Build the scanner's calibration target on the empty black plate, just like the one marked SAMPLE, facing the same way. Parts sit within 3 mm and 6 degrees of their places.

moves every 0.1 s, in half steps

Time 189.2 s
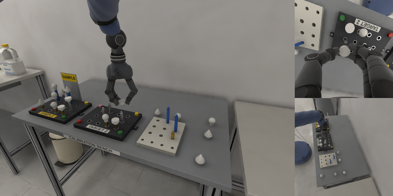C526 R469581411500600501401500516024t500476676i515522678m485523678e488455310

R486518474
R494518490
R496512496
hold
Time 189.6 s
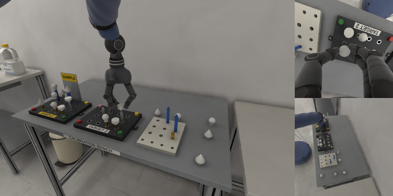C526 R468585407500600500401500516024t500476676i515522678m485523678e489457308

hold
hold
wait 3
R498498500
hold
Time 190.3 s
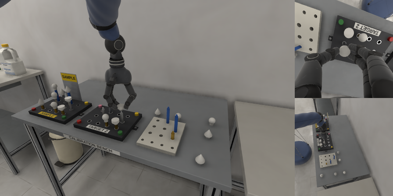C526 R468586407500600499401500516024t500476676i515522678m485523678e489457309

hold
R496496500
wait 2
R498500498
R496504498
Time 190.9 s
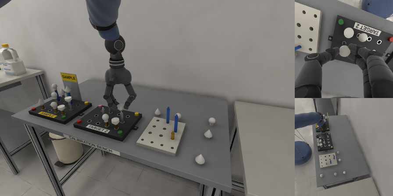C526 R468586407500600499401500516024t500476676i515522678m485523678e489457309

R496506498
R498506500502500500500
R498506500
R496504498
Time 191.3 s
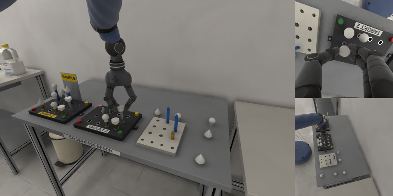C526 R468588407499600500401499516024t500476676i515522678m485523678e489458309

R496504500
R496504500
R498504500
R498506498
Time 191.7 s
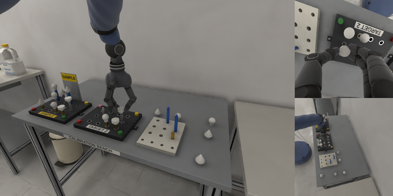C526 R468590407500600500401500516024t500476676i515522678m485523678e490459309

hold
hold
hold
R496498500t500504499i500497499m500497499
Rt500501500i500499500m500499500
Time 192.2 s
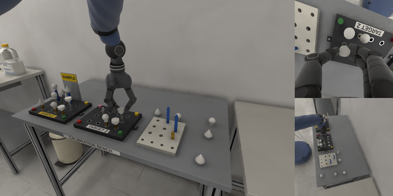C526 R468590407499600500401499516024t500476676i515522678m485523678e490459310

Rt500498500i500502500m500501500
Rt500497500i500503500m500503500
Rt500496500i500504500m500504500
Rt500495500i500505500m500506500
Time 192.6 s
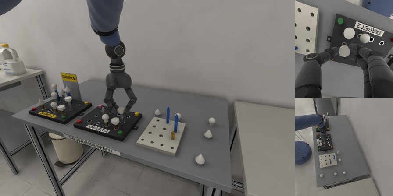C526 R468590407499600500401499516031t500472677i515526678m485526678e490459310

Rm500504500
hold
hold
hold
R498488498
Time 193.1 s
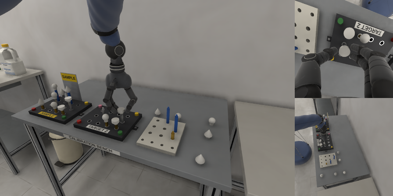C526 R468590407499600500401499516038t500469677i515529678m485529678e490459310

R498472498
R510456492t500505500i500495500m500494500
R532448481
R557458467t500505500i500495500m500494500e507512444
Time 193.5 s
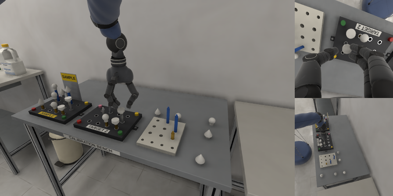C526 R471582405499600500401499516030t500473677i515526678m485526678e489457304

R577478455t500505500i500495500m500494500e513526438
R589496450t500505500i500495500e515532440
R591506450t500503499i500498499m500497499e515536446
R589510450t500502500i500498500m500499500e503516456
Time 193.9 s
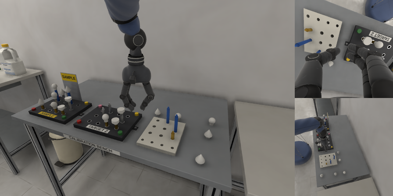C526 R490581395498600501401498516020t500478676i515521678m485520678e492463289

R589514448498500496500e495498464
R587514449e499508466
R589520448
R585526451
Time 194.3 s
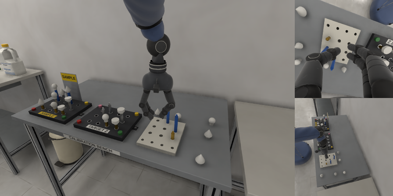C526 R507584385499600500401499516018t500479677i515520678m485520678e492466280

R575530457
R557530465
R534528477
R514520488
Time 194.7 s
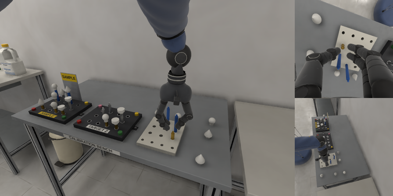C526 R523592376499600500401499516018t500479677i515520678m485520678e493472276

R504512496
R500506498
hold
hold
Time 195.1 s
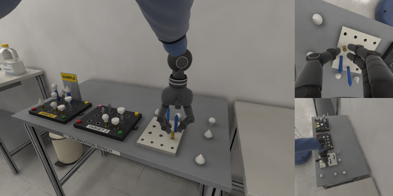C526 R524594376500600500401500516018t500479677i515520678m485520678e494472276

hold
R496514500
R494530500
R496536498
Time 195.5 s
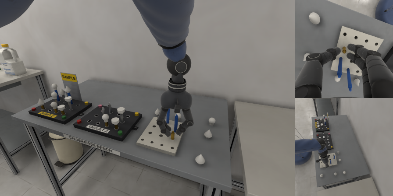C526 R524599376500600500401500516018t500479677i515520678m485520678e495474277

R498532498t500504500i500496500m500495500
R496522498t500505500i500495500m500494500
R496508500t500505500i500495500m500494500
Rt500505500i500495500m500494500
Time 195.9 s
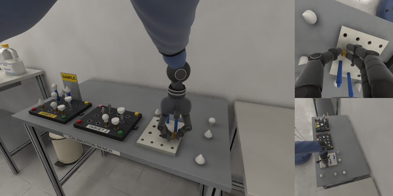C526 R524603376500600500401500516009t500484677i515515678m485515679e496476278

R498498498t500502500i500495500m500499500
R498498498t500499500i500495500
Rt500499500i500495500
Rt500502499i500499500m500497499
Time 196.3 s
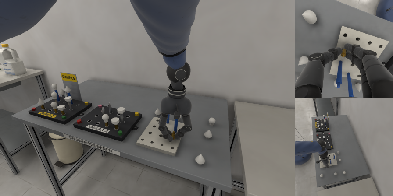C526 R524604376500600500401500516006t500483677i515509678m485515679e496476278

Rt500506498i500499499m500495498
Rt500507497i500498498m500493497
Rt500506498
R496494500
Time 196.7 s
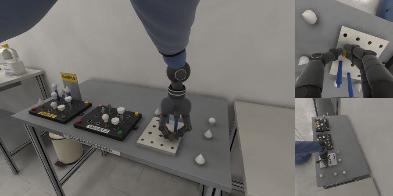C526 R524604376500600500401500516003t500486676i515508677m485514679e496476278

R498480500m500493498
R494462500
R476444506500498500500i500499500m500492497
R454434513500494500500t500505498
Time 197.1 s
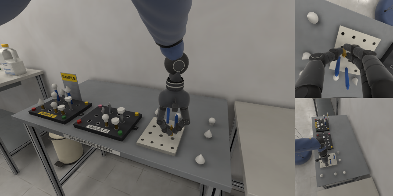C526 R520595377500600500401500515002t500486676i515507676m485515679e494473277

R430442523500494500500m500491497
R409458530500494502500t500506498i500499500
R401470532500492504500
R399476532500492504500i500499499m500490496
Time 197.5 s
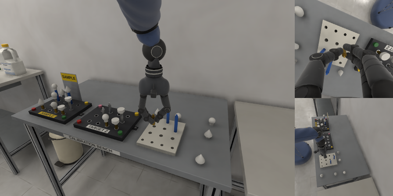C526 R501587383499600500400499510001t500487676i515506676m485515679e491466279

R399480532500494504500
R397482532500494504500
R397482532502492504500
R397484532502492504500e497486536
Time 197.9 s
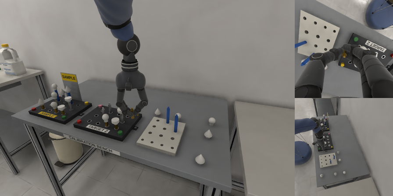C526 R480583391498600500400498504001t500487676i515505675m485514679e489459287

R397484532502494504500e495482542
R399484532502494504500e489478548
R399484532502492504500e487478548
R397484532502492504500e487480552
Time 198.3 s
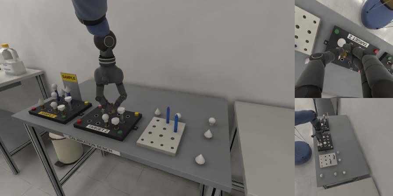C526 R458581398497600500400497499001t500487676i515505675m485514679e486452298

R397490532500494504500e487480558
R397498534502494504500e487482564
R399514532502492504500e489490572
R407530528502494504500e493500576
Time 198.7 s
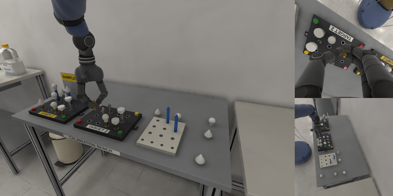C526 R436582405497600500400497494001t500487676i515505675m485514679e481446315

R428550523502494504500e501518572
R450562515502494504500
R474554508502496504500
R490538502
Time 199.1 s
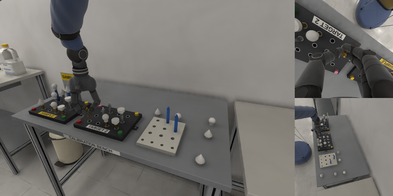C526 R427594408495600500401495490001t500487676i515505675m485514679e481449329

R496522500
R498512500
hold
hold
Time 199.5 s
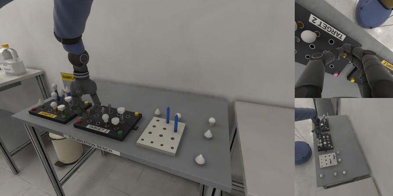C526 R427597409494600501401495490001t500487676i515505675m485514679e482451331

hold
hold
R496502500500500496500e506510506
R494508500502500492500e504514518
R494510500502500492500e508518516
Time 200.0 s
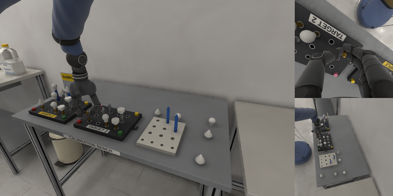C526 R427599409498600502401498490001t500487676i515505675m485514679e482452333

R496506500e514526506
R498506498e516526500
R498506498e510518500
R496504500e506510502
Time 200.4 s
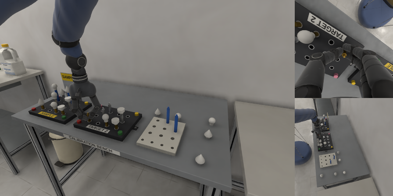C526 R427601409499600502400499490001t500487676i515505675m485514679e484456334

R496506500
R498506500
R498506498
R496506498
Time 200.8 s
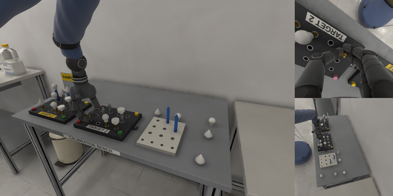C526 R427603409499600502400499490001t500487676i515505675m485514679e484457336

R496506498
R498504500
hold
hold
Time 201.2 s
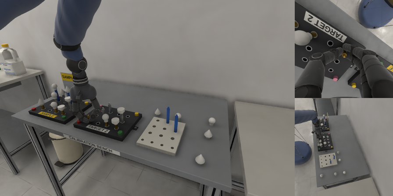C526 R427604409499600502400499490001t500487676i515505675m485514679e484457336

hold
Rt500503499m500494498
Rt500501500m500499500
Rt500498500i500502500m500502500
Rt500497500i500503500m500503500
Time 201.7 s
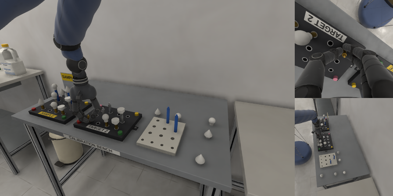C526 R427604409499600502400499490002t500486677i515506675m485516679e484457336

Rt500496499i500505500m500503499
Rt500494500i500509501m500505499
Ri500509502m500503499
Ri500508502m500501500
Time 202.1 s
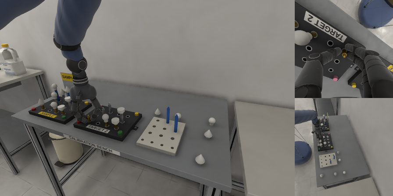C526 R427604409499600502400499490015t500480676i515514676m485520678e484457336

R496488498
R496472498i500503501
R502448496t500492500i500510501m500508500
R512426492498502500500t500491500i500510501
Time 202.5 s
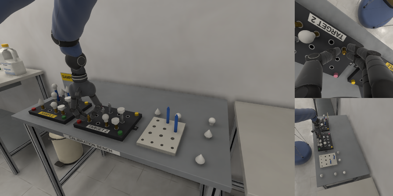C526 R427598409499600502400499490021t500477677i515520678m485521678e484454332

R532424483498504500500i500508500e505484424
R559440469500506500500e520506402
R583460457498506500500e526520396
R593476454498506498500e526530402
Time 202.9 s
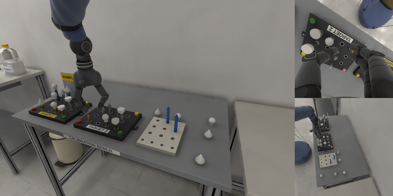C526 R440585402498600502400498494035t500470677i515528678m485528678e486453312

R593490454498506498500e526540410
R593498454498506498500e525544414
R595502454498506496500e523548418
R595504452498506496500
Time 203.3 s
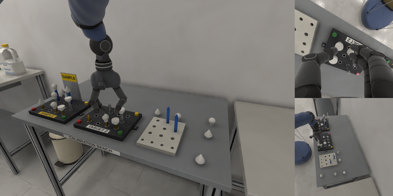C526 R461584392498600502400498498036t500470677i515528678m485528678e492463292

R593506450498506496500
R595506450498506496500
R595504452498506496500
R595504452498506496500
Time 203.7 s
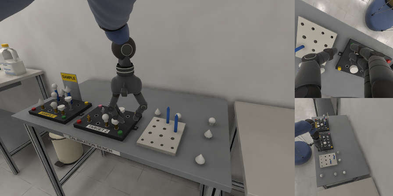C526 R482585381498600502400498503036t500470677i515528678m485528678e495475275

R593506452498506498500e501534450
R591506454496506498500e489494464
R591504454496506496500e474450480
R593502454498506496500e462422489
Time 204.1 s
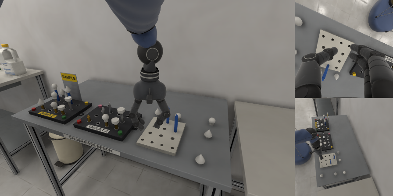C526 R502587371498600501400498507036t500470677i515528678m485528678e492474266

R595502450498506496500e466434493
R595504448498506496500e484476488
R597506450500506496500e498504484
R597510450500506498500
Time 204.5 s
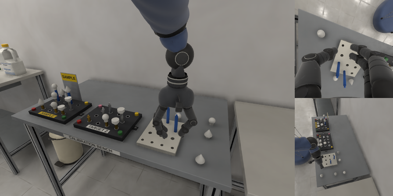C526 R523588360499600501401499512036t500470677i515528678m485528678e487466263

R591516452500506498500
R581522457498506496500
R565524465498504496500
R540524477
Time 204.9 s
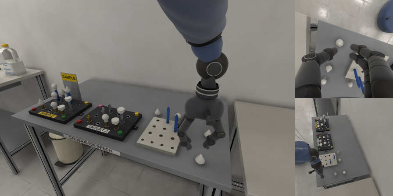C526 R541593351499600500401499515036t500470677i515528678m485528678e489470262

R520520486500502496500
R506512494
R500504498
R498500500
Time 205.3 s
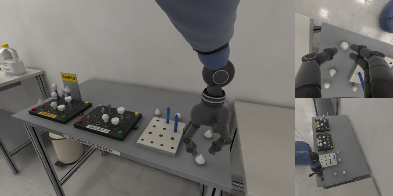C526 R544597350500600500401500516036t500470677i515528678m485528678e490472262

hold
hold
R498510498
R496524498
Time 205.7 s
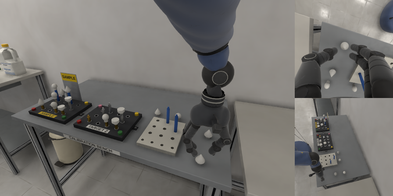C526 R544598350500600500401500516036t500470677i515528678m485528678e490473262

R496536500
R498540500500500500500
R498534498
R496522498t500504500i500496500m500495500
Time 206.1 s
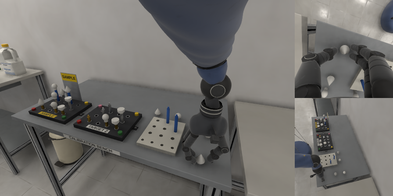C526 R545607350500600500401500516036t500470677i515528678m485528678e493478263

R496510500t500505500i500495500m500494500
R496504500t500505500m500494500
Rt500505500i500495500m500494500
Rt500505500i500495500m500494500
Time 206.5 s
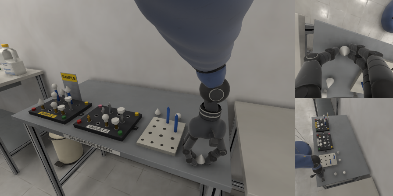C526 R544609350500600500401500516025t500475677i515523678m485522679e493479263

Rt500501500m500499500
Rt500502499i500499500m500497499
Rt500505498i500498499m500495498
Rt500508497i500495498m500493497
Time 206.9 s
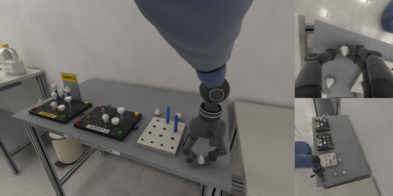C526 R544609350500600500401500516023t500476677i515522678m485521678e493479263

Rt500508497
hold
R496496498
R494482500
R488464504
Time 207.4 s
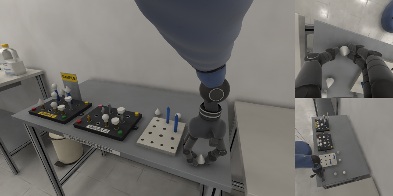C526 R544608350500600500401500516022t500477676i515521678m485521678e493478262

R466452515
R439448529
R421456539
R411464542
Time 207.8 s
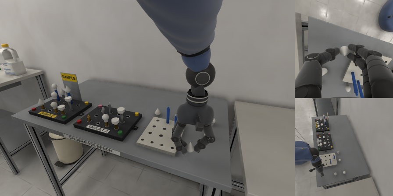C526 R533598356501600500401501516022t500477676i515521678m485521678e490473262

R407474544500500502500e498484520
R407478546
R405480546
R405480546
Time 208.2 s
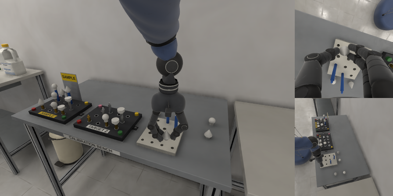C526 R513594366501600500401501516022t500477676i515521678m485521678e490468267

R405482546
R403482546
R405482546500500504500
R405482546
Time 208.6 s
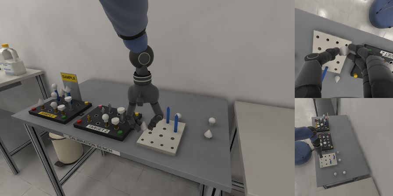C526 R493590376501600500401501516022t500477676i515521678m485521678e489463276

R405482548
R403482548
R403482546
R405482546
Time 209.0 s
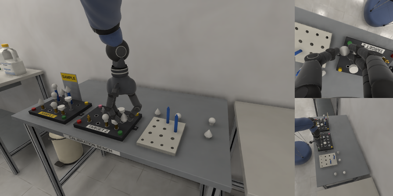C526 R472587387501600499401501516022t500477676i515521678m485521678e487454290

R405482546
R405482548
R405484546502500504500
R405486546
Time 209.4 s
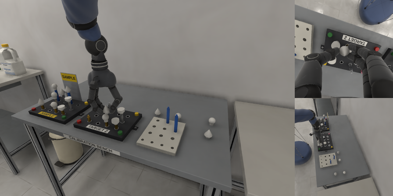C526 R452584398501600499401501516022t500477676i515521678m485521678e482446306

R403492546e485486574
R405502548e503516578
R417518543e517540576
R433530533e525554568
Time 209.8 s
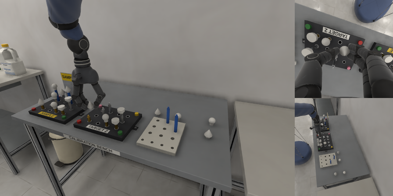C526 R432585408500600500401500516022t500477676i515521678m485521678e479446325

R458534519e523548546
R480530508e518534524
R492520502i500494498m500494499
R496510500
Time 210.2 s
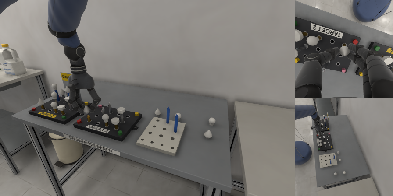C526 R427592410500600500401500516022t500477676i515521678m485521678e482452333

hold
hold
R498498500
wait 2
R498502500502500500500
